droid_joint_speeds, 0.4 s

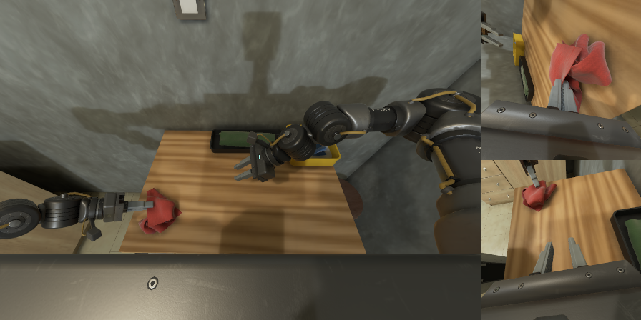R joints 83 31 -95 128 -40 -12 83, 395 6 143, 1 71 -70, 100 5 6, 30. L joints 78 88 -129 124 -6 19 -49, 318 317 48, 26 -81 -53, -17 50 -85, 3. Torso joints 719. Base. Head 0 55. Camera 122 0 603, 57 0 -82, 0 -100 0

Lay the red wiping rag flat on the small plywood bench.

[0.00, 0.00, 0.00, 0.00, 0.00, 0.00, 0.00, 0.73, -0.01, 0.00, 0.00, -0.01, 0.01, 0.01, 0.00, 1.00, 0.000, 0.000, 0.000, 0.000, 0.00, 0.00]
